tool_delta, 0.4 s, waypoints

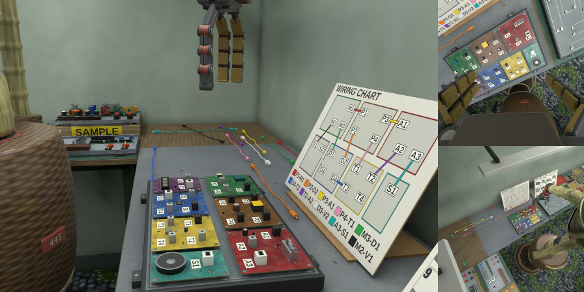R 1 58 593, 0 100 0, -27 0 -96, 132. Base. Camera 1160, 0 26 97, 100 -1 0

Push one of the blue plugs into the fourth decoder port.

R500499500 B474594501
